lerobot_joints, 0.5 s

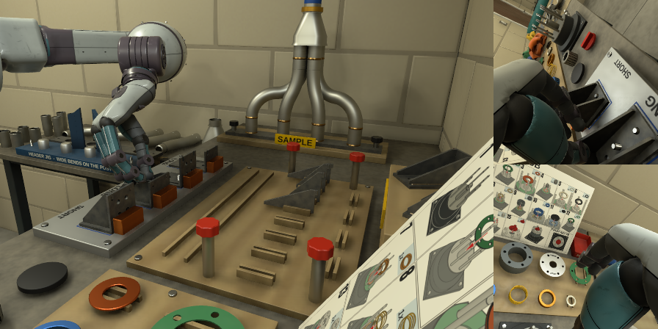R joints 137 34 -72 100 71 -97 63, 774 -60 322, 0 0 -100, 100 -1 0, 119, tips 21 -14 152, 30 130 154, 6 130 155. L joints -33 90 65 132 87 -39 -35, 609 325 65, 47 8 -88, -35 93 -10, 15, tips 22 -40 154, 30 -76 154, 6 -76 154. Torso joints 323. Base. Camera 1164 31 295, -66 68 -33, 71 70 2
{"right_j1.pos": 136.6, "right_j2.pos": 34.2, "right_j3.pos": -72.0, "right_j4.pos": 100.5, "right_j5.pos": 70.7, "right_j6.pos": -97.2, "right_j7.pos": 62.5, "right_grip.pos": 100, "right_thumb_x.pos": 21.3, "right_thumb_y.pos": -13.6, "right_thumb_z.pos": 151.9, "right_index_x.pos": 29.9, "right_index_y.pos": 129.6, "right_index_z.pos": 153.6, "right_middle_x.pos": 5.7, "right_middle_y.pos": 130.3, "right_middle_z.pos": 154.5, "left_j1.pos": -32.9, "left_j2.pos": 90.1, "left_j3.pos": 65.4, "left_j4.pos": 131.6, "left_j5.pos": 87.2, "left_j6.pos": -38.5, "left_j7.pos": -35.2, "left_grip.pos": 13, "left_thumb_x.pos": 21.8, "left_thumb_y.pos": -40.2, "left_thumb_z.pos": 153.5, "left_index_x.pos": 29.6, "left_index_y.pos": -75.8, "left_index_z.pos": 154.3, "left_middle_x.pos": 5.6, "left_middle_y.pos": -75.6, "left_middle_z.pos": 154.4, "t1.pos": 323.2, "forward.pos": 0.0, "left.pos": 0.0, "turn_left.pos": 0.0}

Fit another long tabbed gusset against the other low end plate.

{"right_j1.pos": 136.6, "right_j2.pos": 34.2, "right_j3.pos": -72.0, "right_j4.pos": 100.5, "right_j5.pos": 70.7, "right_j6.pos": -97.2, "right_j7.pos": 62.5, "right_grip.pos": 100, "right_thumb_x.pos": 21.2, "right_thumb_y.pos": -13.5, "right_thumb_z.pos": 151.9, "right_index_x.pos": 30.0, "right_index_y.pos": 129.5, "right_index_z.pos": 153.6, "right_middle_x.pos": 5.7, "right_middle_y.pos": 130.2, "right_middle_z.pos": 154.5, "left_j1.pos": -30.5, "left_j2.pos": 94.4, "left_j3.pos": 65.2, "left_j4.pos": 117.4, "left_j5.pos": 102.1, "left_j6.pos": -40.5, "left_j7.pos": -51.4, "left_grip.pos": 13, "left_thumb_x.pos": 21.9, "left_thumb_y.pos": -40.1, "left_thumb_z.pos": 153.4, "left_index_x.pos": 30.0, "left_index_y.pos": -76.0, "left_index_z.pos": 154.3, "left_middle_x.pos": 5.6, "left_middle_y.pos": -75.5, "left_middle_z.pos": 154.4, "t1.pos": 323.2, "forward.pos": 0.1, "left.pos": 0.0, "turn_left.pos": 0.0}
